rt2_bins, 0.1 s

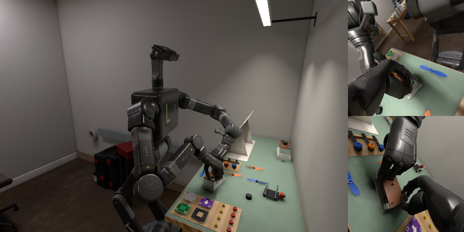R 332 -92 923, 1 0 -100, 93 37 0, 17, tips 14 29 124, 24 61 125, 6 61 125, -10 40 65, -21 39 59. L 330 17 924, 0 0 -100, 59 81 0, 17, tips 15 -28 124, 24 -61 126, 6 -59 125, -10 -40 66, -21 -39 59. Base. Camera 437 -945 1463, -34 91 -25, 94 35 0

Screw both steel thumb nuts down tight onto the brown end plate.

0 128 128 129 128 128 114 254 129 130 127 127 127 128 128 127 127 128 128 128 129 128 127 128 128 128 128 128 128 253 127 131 130 128 127 129 128 126 129 128 128 128 129 128 127 128 128 128
